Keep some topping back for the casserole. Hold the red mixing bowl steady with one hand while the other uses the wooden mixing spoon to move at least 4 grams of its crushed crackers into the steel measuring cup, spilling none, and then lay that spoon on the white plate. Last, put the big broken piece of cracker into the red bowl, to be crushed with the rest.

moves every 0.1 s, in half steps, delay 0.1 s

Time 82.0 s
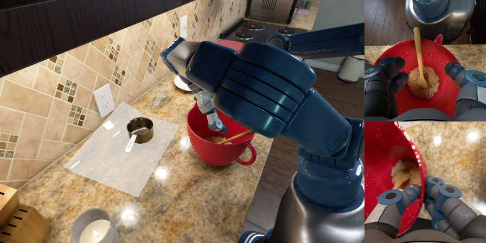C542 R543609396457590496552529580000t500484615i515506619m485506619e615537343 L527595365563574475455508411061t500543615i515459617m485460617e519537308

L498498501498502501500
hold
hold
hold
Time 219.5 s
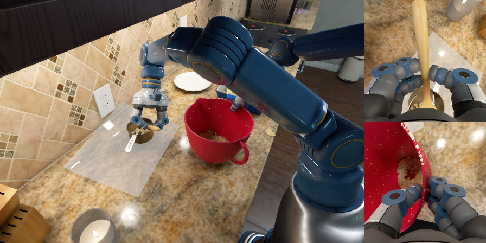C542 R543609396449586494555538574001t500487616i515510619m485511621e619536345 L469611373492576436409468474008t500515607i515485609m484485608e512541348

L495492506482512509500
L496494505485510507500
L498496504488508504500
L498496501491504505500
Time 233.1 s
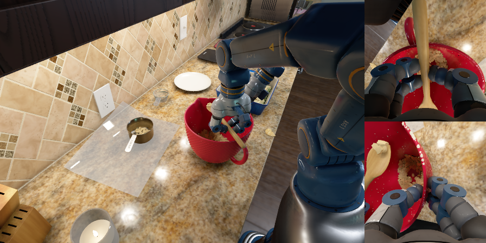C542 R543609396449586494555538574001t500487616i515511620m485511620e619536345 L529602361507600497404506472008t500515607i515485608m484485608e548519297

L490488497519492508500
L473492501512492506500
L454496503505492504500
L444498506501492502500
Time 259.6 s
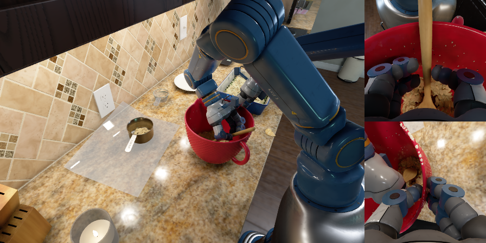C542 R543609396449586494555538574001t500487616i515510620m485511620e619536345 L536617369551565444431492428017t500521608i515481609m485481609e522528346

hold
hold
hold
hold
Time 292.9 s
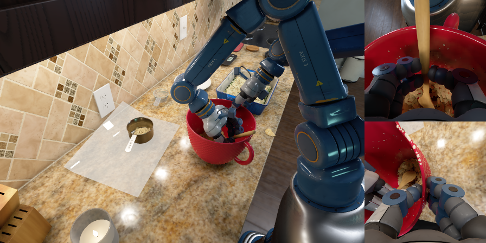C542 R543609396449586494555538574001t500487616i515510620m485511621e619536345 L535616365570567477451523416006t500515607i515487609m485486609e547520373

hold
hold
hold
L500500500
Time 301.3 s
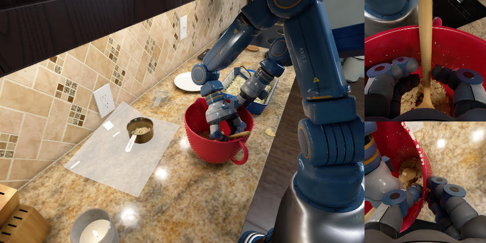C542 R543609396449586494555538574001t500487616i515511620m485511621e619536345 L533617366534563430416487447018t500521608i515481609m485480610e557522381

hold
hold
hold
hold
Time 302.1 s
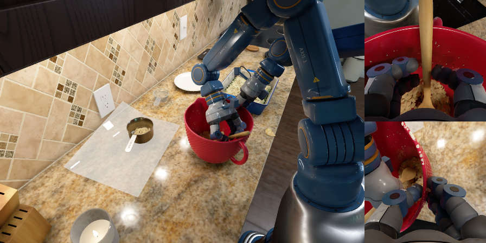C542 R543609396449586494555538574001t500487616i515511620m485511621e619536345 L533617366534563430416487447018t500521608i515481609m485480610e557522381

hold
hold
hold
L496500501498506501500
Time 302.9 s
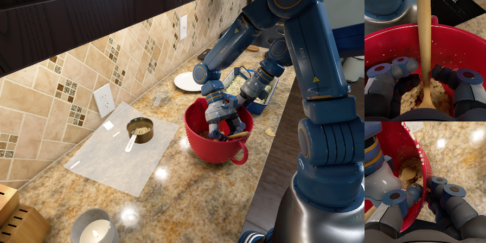C542 R543609396449586494555538574001t500487616i515511620m485511620e619536345 L532617366530563428414486452018t500521608i515481609m485480610e557522382

hold
hold
hold
hold
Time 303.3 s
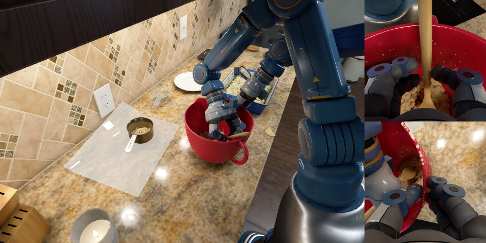C542 R543609396449586494555538574001t500487616i515511620m484511620e619536345 L532617366530563428414486452018t500521608i515481609m485480610e557522382

hold
hold
hold
hold
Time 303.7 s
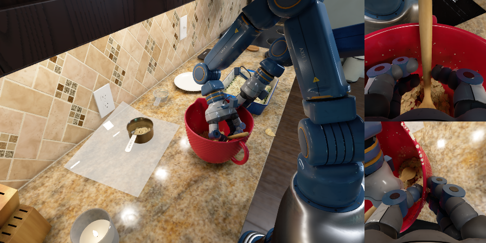C542 R543609396449586494555538574001t500487616i515511620m484511620e619536345 L532617366530563428414486452018t500521608i515481609m485480610e557522382

hold
hold
hold
L498498497500504503500
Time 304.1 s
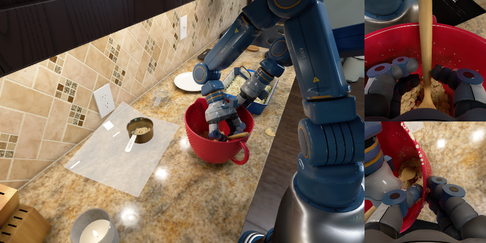C542 R543609396449586494555538574001t500487616i515511620m484511620e619536345 L532617366530563428414486452018t500521608i515481609m485480610e557522382

L495496496500510503500
L496498498
hold
Ri500497498m501497499
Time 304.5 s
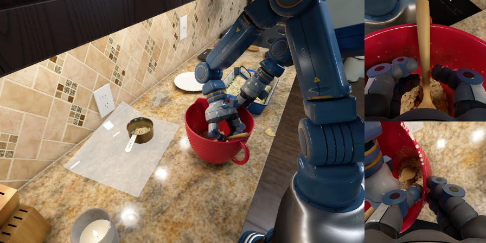C542 R543609396449586494555538574001t500487616i515511620m484511620e619536345 L531616366526563427412485456018t500521608i515481609m485480610e558521381

hold
hold
Lt500495500i500505500m500505500
Lt500498499i500502499m500502499
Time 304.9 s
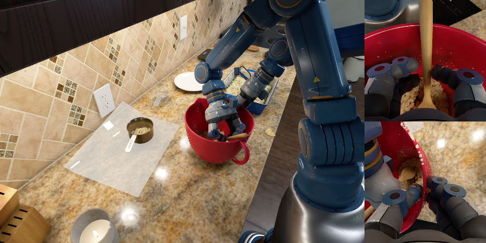C542 R543609396449586494555538574001t500487616i515511620m485511620e619536345 L531616366526563427412485456018t500521608i515481609m485480610e558521381

Lt500498500i500501500m500501500
Lt500499499i500501499m500501499
Lt500495497i500503498m500504498
Lt500498500i500503500m500503500
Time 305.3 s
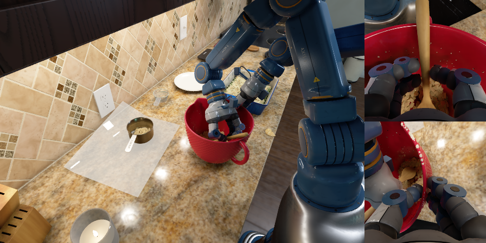C542 R543609396449586494555538574001t500487616i515511620m485511620e619536345 L531616366526563427412485456013t500518608i515483609m485483609e558521381

Lt500498499i500501499m500502499
Lt500497498i500502499m500502498
Lt500496497i500503498m500503498
hold
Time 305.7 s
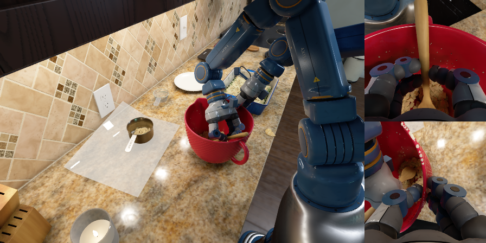C542 R543609396449586494555538574001t500487616i515511620m485511620e619536345 L531616366526563427412485456009t500516607i515485608m485485608e558521381

hold
Lt500497499
hold
Lt500498499
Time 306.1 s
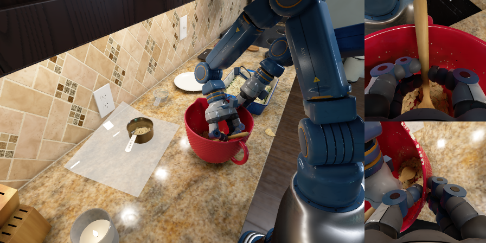C542 R543609396449586494555538574001t500487616i515511620m485511620e619536345 L531616366526563427412485456008t500515606i515485608m485485608e558521381

hold
hold
Li500502499m500502499
Lt500498499
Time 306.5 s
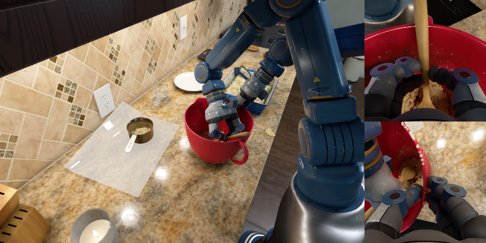C542 R543609396449586494555538574001t500487616i515511620m485511620e619536345 L531616366526563427412485456008t500515606i515485608m485485608e558521381

L502498499502496499500
L503498500505488494500
L502498503509478488500
L502498503509472485500
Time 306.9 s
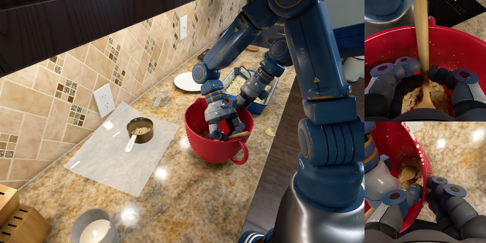C542 R543609396449586494555538574001t500487616i515511620m485511620e619536345 L532616366532564430414489450008t500515607i515485608m485485608e557521380

L504498505511470484500
L505498504512468486500e480508500
L505500504515468486500
L505500504515468486500
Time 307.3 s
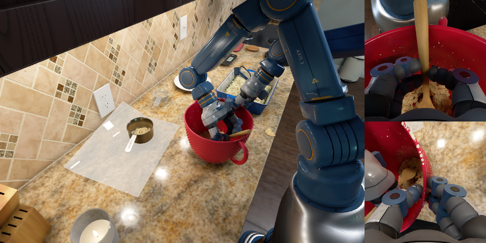C542 R543609396449586494555538574001t500487616i515511620m485511620e619536345 L532616367554564446428503431008t500515607i515485608m485485608e552523380

L505500504515468486500
L504502502516468488500
L506504501514472489500
L506504501511476491500t500499500
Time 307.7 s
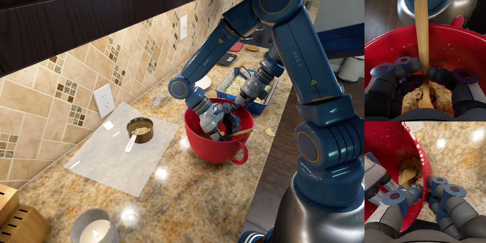C542 R543609396449586494555538574001t500487616i515511620m485511620e619536345 L533616367571563469447518417007t500515606i515485608m485485608e547524379

L506504501509484495500
hold
hold
hold
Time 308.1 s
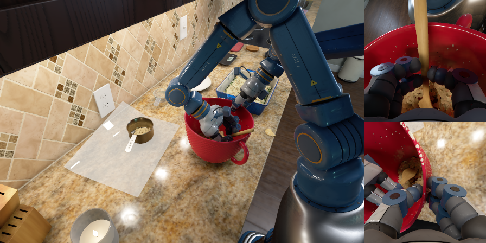C542 R543609396449586494555538574001t500487616i515511620m485511620e619536345 L534617368576562479456524413007t500515606i516485608m485485608e544525377

hold
hold
Lm499501500
hold
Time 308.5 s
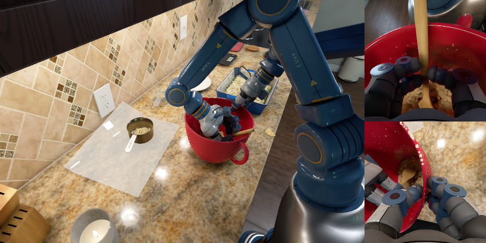C542 R543609396449586494555538574001t500487616i515511619m485511620e619536345 L534617368576562479456524413007t500515606i516485608m485485608e544525377

hold
hold
hold
hold
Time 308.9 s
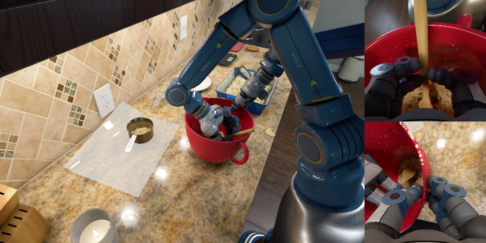C542 R543609396449586494555538574001t500487616i515511619m485511620e619536345 L534617368576562479456524413007t500515606i516485608m485485608e544525377

L500500500500500500500
hold
hold
hold
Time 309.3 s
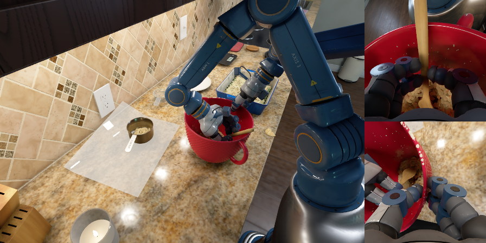C542 R543609396449586494555538574001t500487616i515511620m485511620e619536345 L534616368576562480457525413007t500515607i516485608m485485609e544525377

hold
Rt500506497i499497499 L500500500500500500500
hold
hold
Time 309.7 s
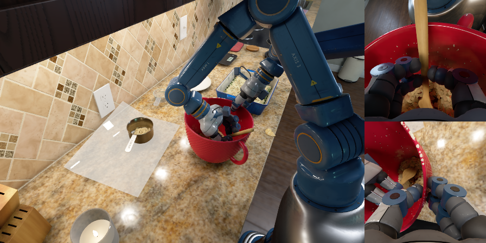C542 R543609396449586494555538574001t500487616i515511620m485511620e619536345 L534616368576562480457524413007t500515607i516485608m485485609e544525377

hold
Li499501500
Lt500499500i500501500m500501500
Lt500501500i500499500m500499500
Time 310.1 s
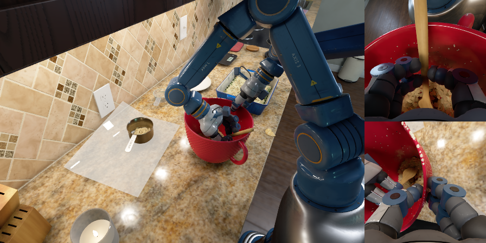C542 R543609396449586494555538574001t500487616i515511620m485511620e619536345 L534616368576562479457524413007t500515607i515485608m485485609e544525377

Lt500502500i500498500m500498500
Lt500503500i500497500m500497500
Lt500503500i500497500m500497500
Lt500508500i500493500m500493500
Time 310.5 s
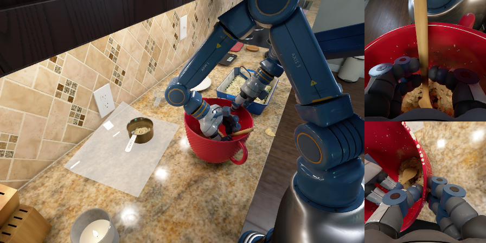C542 R543609396449586494555538574001t500487616i515511620m485511620e619536345 L534617368576562479457524413011t500517607i516483608m485483609e544525377

Lt500507501i500494501
Lt500506501
hold
hold
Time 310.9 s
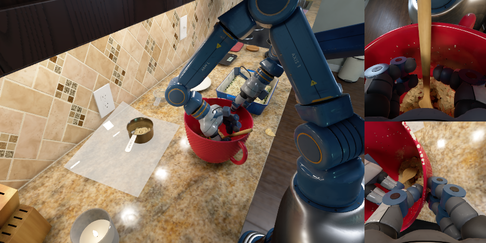C542 R543609396449586494555538574001t500487616i515511620m485511620e619536345 L534617368576562479457524413024t500524607i516478609m485477609e544525377

hold
hold
hold
hold
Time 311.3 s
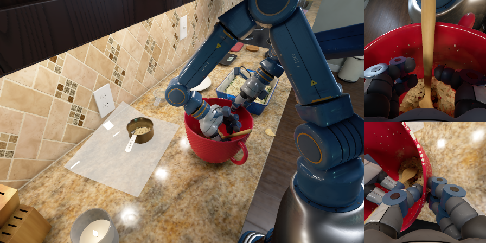C542 R543609396449586494555538574001t500487616i515511620m485511620e619536345 L534617368576562479457524413025t500525608i516477609m485477609e544525377

hold
hold
hold
hold
